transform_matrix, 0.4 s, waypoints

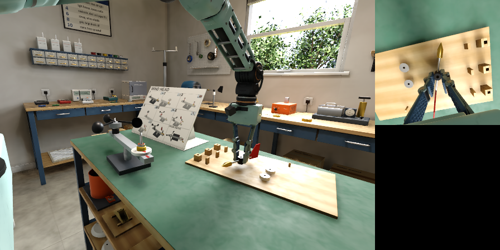R 669 35 47, -1 -1 -100, -19 98 -1, 19. Base. Camera 122 -257 294, 68 70 -23, 72 -69 2
matrix: -0.982 -0.189 -0.007 0.669 -0.189 0.982 -0.009 0.035 0.009 -0.007 -1.000 0.047; gripper: 0.019
base: 0.000 0.000 0.000

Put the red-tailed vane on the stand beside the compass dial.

matrix: -0.978 -0.207 -0.007 0.651 -0.207 0.978 -0.001 0.045 0.007 0.000 -1.000 0.164; gripper: 0.010
